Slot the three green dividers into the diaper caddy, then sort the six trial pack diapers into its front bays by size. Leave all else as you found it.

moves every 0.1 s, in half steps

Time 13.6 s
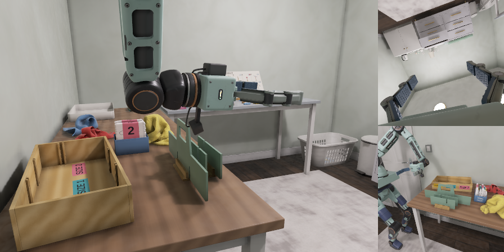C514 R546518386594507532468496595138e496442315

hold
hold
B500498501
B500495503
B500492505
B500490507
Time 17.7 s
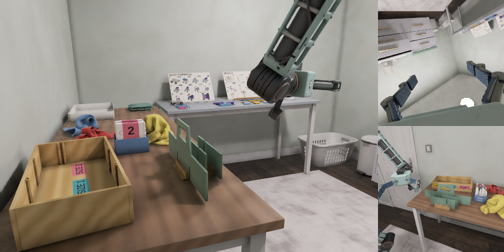C514 R587518439564507577423496564138e580442352

B500475515
B500477514
B500480513
B501481512
B501483511
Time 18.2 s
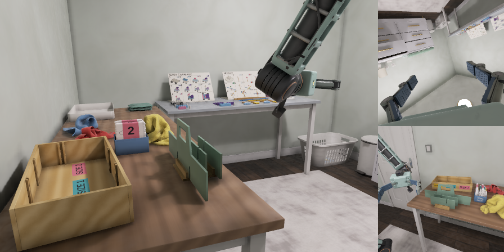C514 R590518445560507580420496560138e587442358

B500486509
B500489507
B500490506
B500492505
B500495503
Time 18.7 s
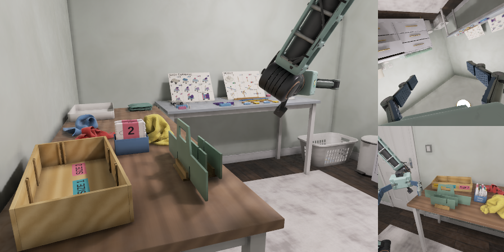C514 R591518448558507581419496558138e591442361

hold
B501499501
B503496504
B506491507
B510487510
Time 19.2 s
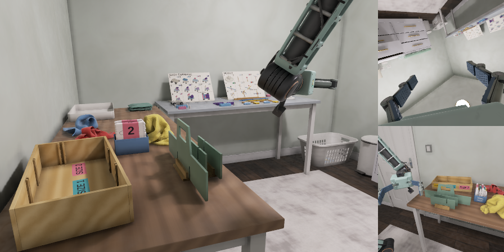C514 R590518449557507582418496557138e591442362

B513484513
B516480516
B518477519
B521474522
B523472524
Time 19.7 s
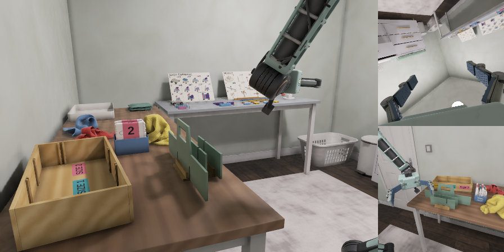C514 R582518459552507585415496552138e589442372

B525469526
B527467527
B529465529
B529464530
B529463530
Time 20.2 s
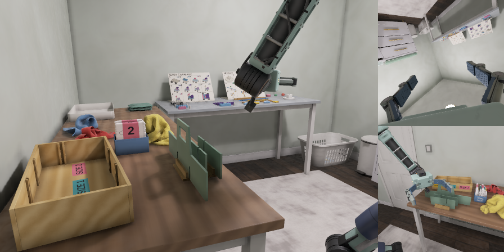C514 R569518473542507590410496543138e585442387

B530463531
B531463531
B531463531
B530464530
B528465529
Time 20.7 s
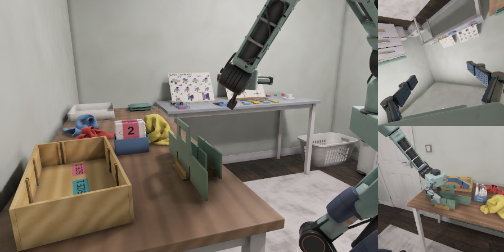C514 R554518487532507595405496532138e579442404

B527466528
B525469526
B523471524
B521474522
B519477519
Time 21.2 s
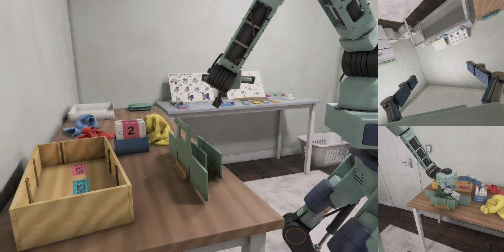C514 R538518498522507597403496522138e573442417

B516480516
B513483514
B510488511
B506492507
B503495503
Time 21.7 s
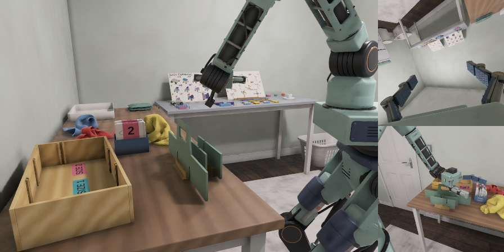C514 R532518502518507598402496518138e569442423

hold
hold
hold
R497502492492502498460
R493504486482504495460
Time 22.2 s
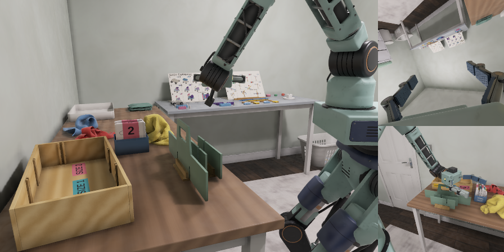C514 R531519501519511598402498519135e570441424

R489504476474506493460
R487504473468508492460
R486504471466508492460
R485506469464506493460
R485506469465504494460
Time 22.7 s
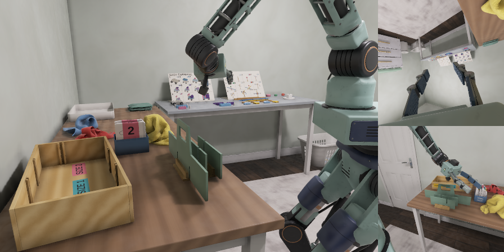C514 R528520493526538589404512524068e574434431

R485506469465504494460
R486506468464504493462
R486506468464504493500
R486506468465502494500
R483506468463502495500
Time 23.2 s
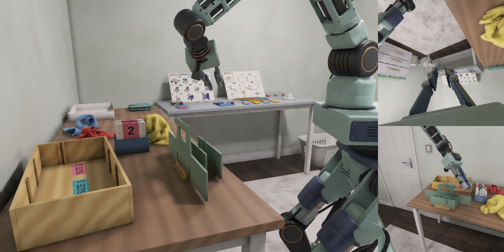C514 R524522484532563571405525520022e576431438

R485504469463500495500
R486504468465500497500
R486506468465500497500
R485506469463500498500
R485506469464500500500
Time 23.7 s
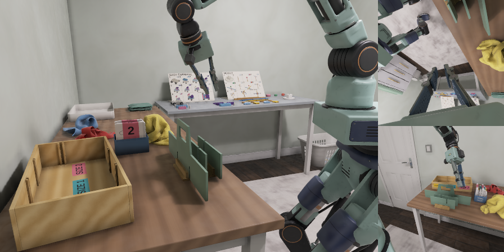C514 R519523475534582545406534510022e576429446

R486504468464498500500
R485504467464498500500
R485504467462498501500
R485506467463498503500
R485504469463496503500
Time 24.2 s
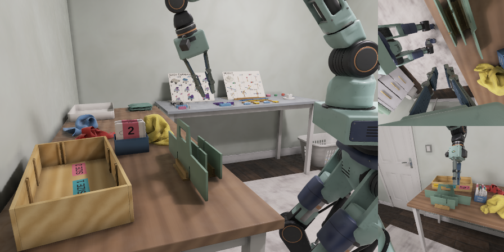C514 R516524467533592519406534498022e575429453

R483504468463496503500
R485506469464498504500
R485506467464498507500
R485504467464496507500
R485504467464496507500
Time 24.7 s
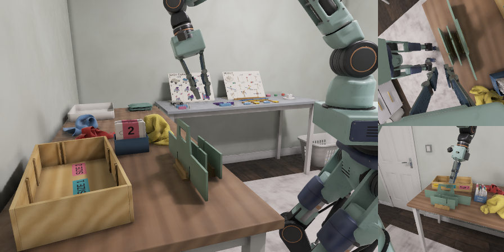C514 R511525457528595484405526482022e574430461

R483504468464498507500
R485504469465498509500
R485504469465498509500
R485504467464498512500
R485504467464498512500
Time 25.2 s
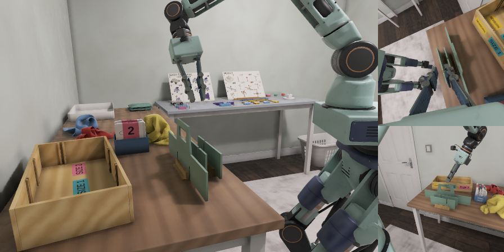C514 R507527449522588457404512475022e573432469

R486502468467498512500
R486502471469500511500
R488502479477500508500
R493500486483500507500
R496500493e498502501
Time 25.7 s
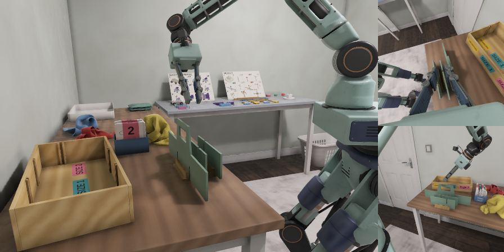C514 R504527442515575436404496473022e572435475

R499500498
hold
hold
hold
hold
R507524496500498500500
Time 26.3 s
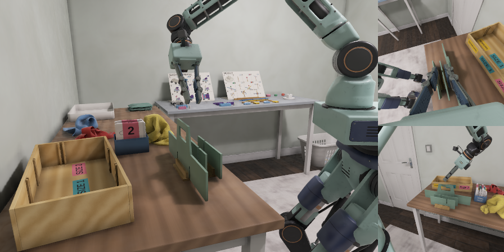C514 R504527442515576436404496473022e571435475

R510550493
R509570492500498500500
R504582495500498500500
R502588499
R500588500
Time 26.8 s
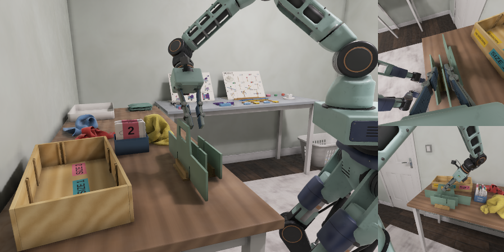C514 R506548440516575436404496471022e565441477

R500574500
R500558500501500502500
R500548500
R500542500
R500538500e484518498
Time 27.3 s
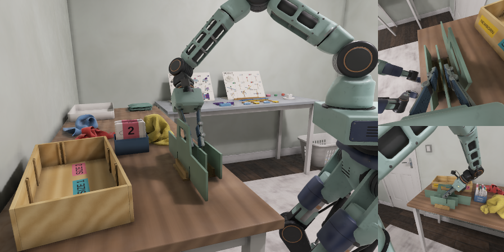C514 R506563440516575436404496471022e559449480

R500532500
R500518500
hold
hold
hold
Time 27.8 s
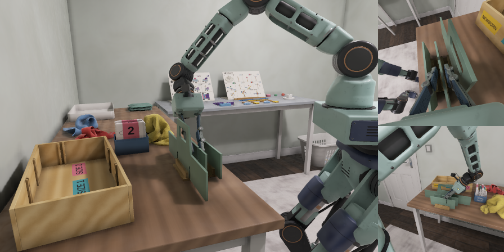C514 R506566440516575436404496471022e557451480

R500500500500500500478
hold
hold
hold
hold
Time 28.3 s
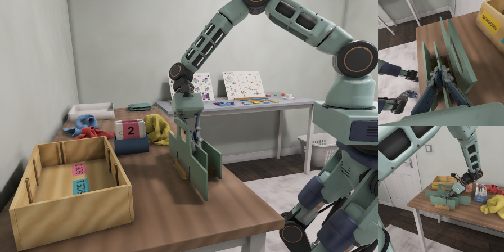C514 R506566440516575436404496471006e557451480

hold
R500496500
R500478500
R500454500
R500430500
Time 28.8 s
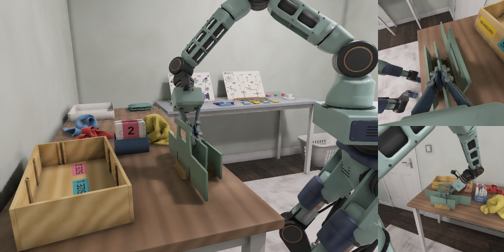C514 R506559440516576436404496471005e559448479

R500414500
R500400500
R500394500
R498392497
R493398493499504498500e533466481
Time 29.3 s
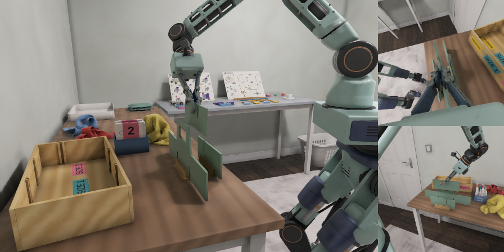C514 R505532440515576437404496472005e570436476

R471424478497518499500e520478480
R450458464496530498500
R437488460496536498500
R432504456497538499500
R435512457498538501500
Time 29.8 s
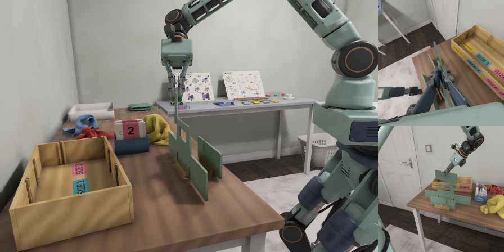C514 R491524430498575433400497500005e572433471

R435514457498538501500
R434514458497540499500
R434512458496540501500
R434512455497540502500
R435512457498538501500
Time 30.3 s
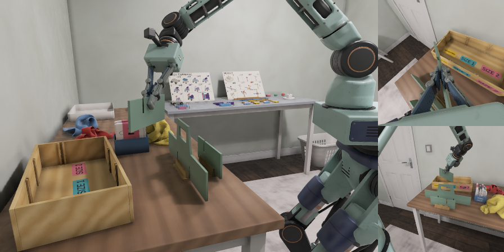C514 R473527418475573437407498536005e569435465

R434512458498538501500
R434512458498540501500
R435514457498540501500
R435512457498538501500
R432512459498540504500
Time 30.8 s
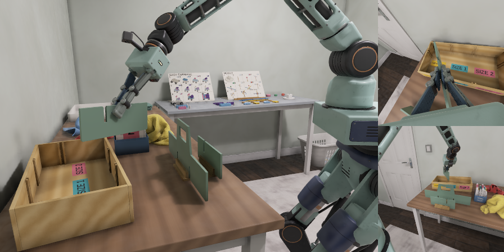C514 R455531406454572448425500566005e565438455

R434514458498540504500
R434512458498540501500
R435514459498538501500
R437520460499536503500
R444530463499534503500
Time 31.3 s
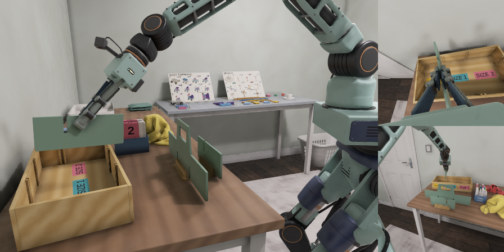C514 R439535396440571464449500586005e560446436

R461536473499524503500
R480538487501512504500
R493524500499504503500
hold
hold
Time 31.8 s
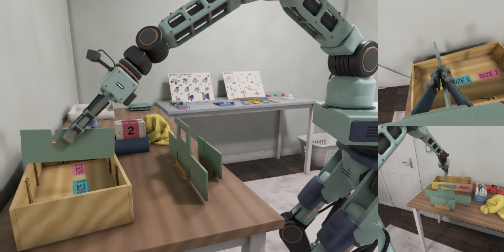C514 R434542393435570471460500592005e557453428

R502500499
R502502499
R501510497502500499500
R501520497502500496500
R501524497
R500518500
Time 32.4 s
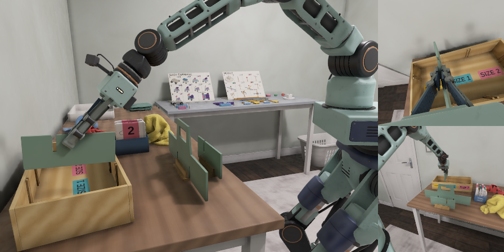C514 R434545392436572472460500591005e556456427

R501516502
R502514503e498506497
R501514502502498496500e499510488
R501512497504498495500
R499518498503500493500
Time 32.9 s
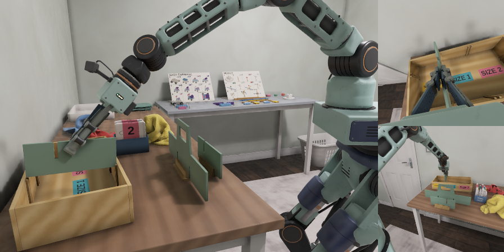C514 R434548392437573472459500591005e556458425

R499524498501500494500
R497530499501500494500
R496534498503500493500
R496540498
R499544498
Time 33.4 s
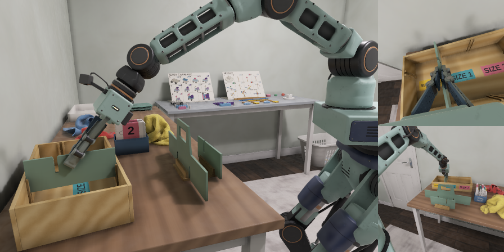C514 R433557392442577474459500591005e553465422

R500544500
R500540500
R500530500
R500520500
hold
